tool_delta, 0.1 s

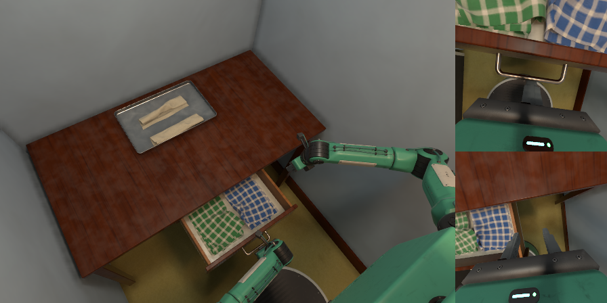R 392 1094 558, -14 97 20, 82 0 57, 49. L 265 1282 233, -14 96 24, 83 -2 56, 0. Base. Camera 1996, 8 87 49, 100 -9 0

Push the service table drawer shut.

R500500501 L522499506500502500500 B500500500
